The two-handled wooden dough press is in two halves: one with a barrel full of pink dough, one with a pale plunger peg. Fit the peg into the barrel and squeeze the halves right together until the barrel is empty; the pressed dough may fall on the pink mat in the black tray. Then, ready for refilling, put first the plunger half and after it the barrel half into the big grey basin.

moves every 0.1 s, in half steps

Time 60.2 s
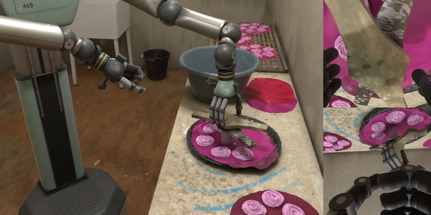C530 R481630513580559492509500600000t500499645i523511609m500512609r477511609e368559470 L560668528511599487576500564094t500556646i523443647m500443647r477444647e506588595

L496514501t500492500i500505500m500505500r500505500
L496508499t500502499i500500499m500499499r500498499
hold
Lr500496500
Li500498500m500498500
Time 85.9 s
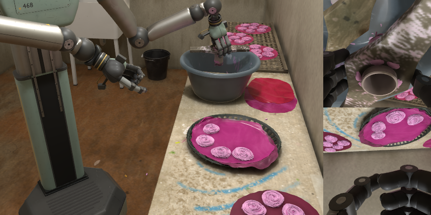C530 R481630513580559492509500600000t500499645i523511609m500512609r477511609e368559470 L567648649521594528463481591076t500551645i523456646m500456647r477454646e470626635

L496532516494498502500
L495516510
L497502503500500500500
hold
hold
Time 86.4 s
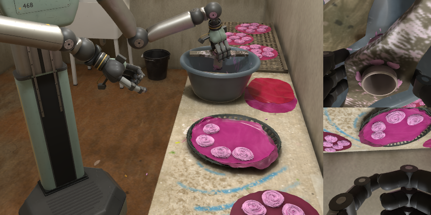C530 R481630513580559492509500600000t500499645i523511609m500512609r477511609e368559470 L567653651519595525462483591076t500551645i523456646m500456647r477454646e470627635

hold
L498504501
L499512502501502502500
L501522502501504502500
L503526503502504499500
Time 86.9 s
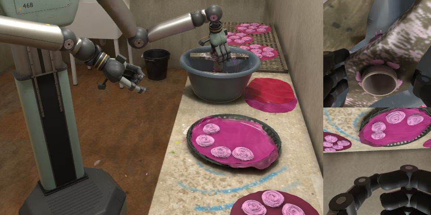C530 R481630513580559492509500600000t500499645i523511609m500512609r477511609e368559470 L567657651519595525464483592076t500550645i523456646m500456647r477454646e469627635

L501526502
L498518499500502500500
L497516497
L497516497
L496514499
